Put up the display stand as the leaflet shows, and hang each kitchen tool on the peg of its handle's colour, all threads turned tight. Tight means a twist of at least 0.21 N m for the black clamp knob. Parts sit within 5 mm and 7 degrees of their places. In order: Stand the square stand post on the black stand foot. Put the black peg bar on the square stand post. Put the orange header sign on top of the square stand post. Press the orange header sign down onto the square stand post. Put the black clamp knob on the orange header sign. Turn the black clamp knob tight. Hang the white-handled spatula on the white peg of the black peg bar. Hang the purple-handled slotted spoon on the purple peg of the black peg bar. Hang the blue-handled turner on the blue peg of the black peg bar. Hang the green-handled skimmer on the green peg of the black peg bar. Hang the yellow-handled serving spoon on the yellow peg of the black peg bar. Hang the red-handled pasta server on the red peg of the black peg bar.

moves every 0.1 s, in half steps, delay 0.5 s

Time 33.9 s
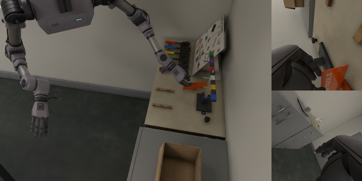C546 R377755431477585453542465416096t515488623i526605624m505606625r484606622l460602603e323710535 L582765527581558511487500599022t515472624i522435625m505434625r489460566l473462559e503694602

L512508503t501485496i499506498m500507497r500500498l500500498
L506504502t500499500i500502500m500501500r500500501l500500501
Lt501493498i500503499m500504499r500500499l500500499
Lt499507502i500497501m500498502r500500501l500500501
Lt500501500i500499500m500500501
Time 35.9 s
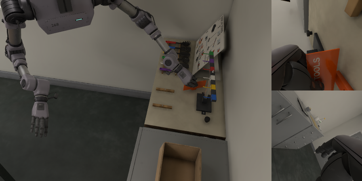C546 R377755431477585453542465416096t515488623i526605624m505606625r484606622l460602603e323710535 L592771528581558511487500599000t515460625i521447625m505447625r489460566l473462559e509694595

L495468497496498495500
L492454495495492490500r500499497l500499498
L482438491492482479500
L471428489491472470500
L465418485490460467500r500499498l500499498
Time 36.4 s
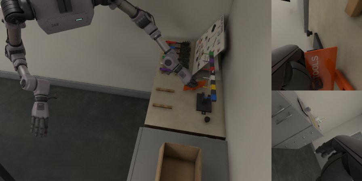C546 R377755431477585453542465416096t515488623i526605624m505606625r484606622l460602603e323710535 L592770528581558510487500599000t514458624i521446625m505447625r489460561l473462555e509693596

L464410482493452467500
L468404475498444473500
L472400470500440481500
L479398465502440489500
L489396462503440495500
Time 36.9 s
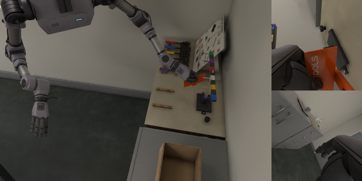C546 R377755432477585453542465416096t515488623i526605624m505606625r484606622l460602603e323710535 L587754526587544521472510595000t514458624i521446625m505447625r488459557l473461553e500697599

L503394454502442501500
L515392450498446506500
L533394448498450511500
L548402447496454514500
L565414447494462517500
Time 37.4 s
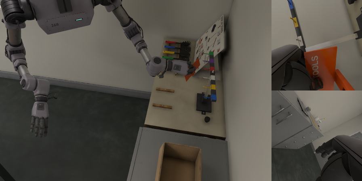C546 R377755432477585453542465416096t515488623i526605624m505606625r484606622l460602603e323710535 L579727521571530563430519569000t514458624i521446625m505447625r488458556l472461551e492712575

L576432449491470518500
L579458458488482516500
L576484466484492514500
L568506475484498511500
L555518481484502506500
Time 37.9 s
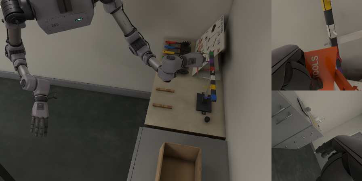C546 R377755431477585453542465416096t515488623i526605624m505606625r484606622l460602603e323710535 L586700508532537587405511530000t514458624i521446625m505447625r488458556l472461551e507702533

L544524488486504503500
L534522491487506501500
L523516493490504501500
L512510496
L507506497498502499500
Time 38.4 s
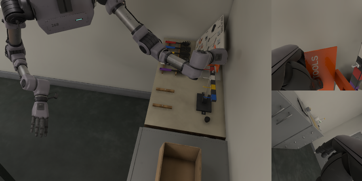C546 R377755431477585453542465416096t515488623i526605624m505606625r484606622l460602603e323710535 L605695499514551585401500517000t514458624i521446625m505447625r488458556l472461551e518681515

L503502499498502499500
hold
hold
L498500499500502500500t507463478i498520490r500499500l500499500
L498502499500506500500
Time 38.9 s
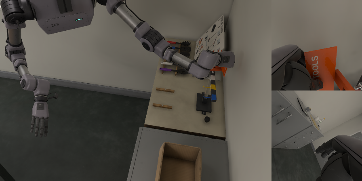C546 R377755431477585453542465416096t515488623i526605624m505606625r484606622l460602603e323710535 L612699497515557581402499519000t514458624i521446625m505447625r488458556l472461551e519677514

L497504501502510501500
L497504501502512501500
L497506501502514501500
L497506501503512499500
L499510502503508499500
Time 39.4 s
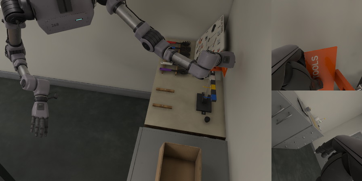C546 R377755431477585453542465416096t515488623i526605624m505606625r484606622l460602603e323710535 L612700496517558580402500521000t515458624i521446625m505447625r488457556l472460551e519679515

L500516500
L500518500
L500518500
L500520500
L500518500
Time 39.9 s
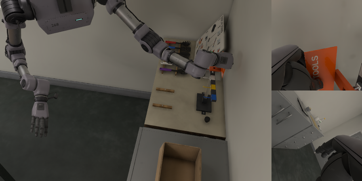C546 R377755432477585453542465416096t515488623i526605624m505606625r484606622l460602603e323710535 L612701497526556579405499532000t515458624i521446625m505447625r488457556l472460551e518685520

L500514500
L500508500
L500504500
hold
hold
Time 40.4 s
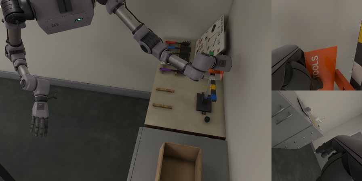C546 R377755431477585453542465416096t515488623i526605624m505606625r484606622l460602603e323710535 L612706497526556579405499532000t515458624i521446625m505447625r488457556l472460551e517686520

hold
Lt506471485i499515493m500515492
Lt502490496i500505498m500505497
Lt500501500i500499500m500499500
hold
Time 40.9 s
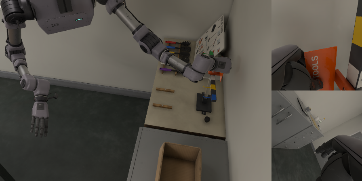C546 R377755431477585453542465416096t515488623i526605624m505606625r484606622l460602603e323710535 L612708497526556579405499532000t515458624i521446625m505447625r488457556l472460551e517686520

Li500499500
Lt500500499m500499500
Lt500502500i500497500m500497500
Lt500507500i501493500m500493500r500501503l500501502
Lt500509500i501492500m500492500r500501505l501502505
Lt500507500i500495500r500501505l501502506
Lr500501505l500501505
Lr500501505l500500503
Lt500502500i500499500m500498500r500501504l500500502
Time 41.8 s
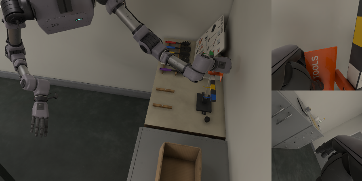C546 R377755431477585453542465416096t515488623i526605624m505606625r484606622l460602603e323710535 L612708497526556579405499532003t515461624i521443625m505444625r488457556l472460551e517686520

L499496494t500503500i500497500m500497500
L498492489
L492486479
L488478471
L478470472497498501500
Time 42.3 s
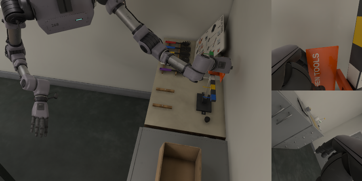C546 R377755431477585453542465416096t515488623i526605624m505606625r484606622l460602603e323710535 L612708497526556579405499532018t515469624i522436625m505436625r489459564l473462558e517686520

L468464475492498502500
L449466487488500504500
L432474499486502507500t500503500i500498500m500498500
L415494510484506514500t500506500i500495500m500495500
L404514517484510518500t500509501i500499499m500492500
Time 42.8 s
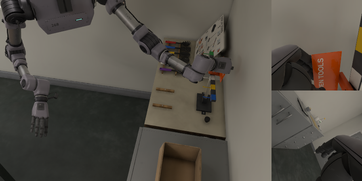C546 R377755431477585453542465416096t515488623i526605624m505606625r484606622l460602603e323710535 L610704491526556578405499532024t515472624i522433625m505433625r489460565l473462559e516683515

L401530517484514518500i500495500m500493500
L400540519483518520500
L402550520484522518500
L403554518483524515500
L403558518483524515500
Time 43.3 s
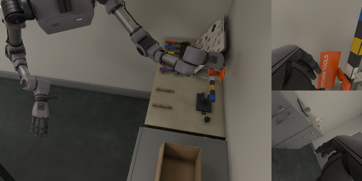C546 R377755431477585453542465416096t515488623i526605624m505606625r484606622l460602603e323710535 L592698490524568569407497536032t515476624i523429625m505430625r489460565l473462559e510695524

L407558519481524514500
L407560519480526516500
L404560520479528518500
L406558521479526518500
L408556522479524518500
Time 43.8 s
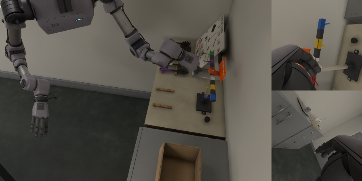C546 R377755432477585453542465416096t515488623i526605624m505606625r484606622l460602603e323710535 L565711494525582552417491555042t515481625i523424625m505425625r489460565l473462559e498710545

L402556523479524522500
L403554526479524522500
L406552525479524522500
L409550523480522523500
L417544523480518523500
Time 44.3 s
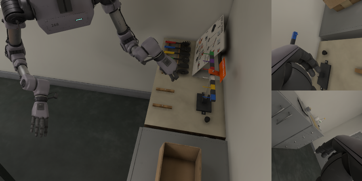C546 R377755431477585453542465416096t515488623i526605624m505606625r484606622l460602603e323710535 L539727498523593530435492575042t515481625i523424625m505424625r489460566l473462559e481716571

L429538521483514520500
L453526515489508514500
L472516506492504509500
L487508501
L496504502
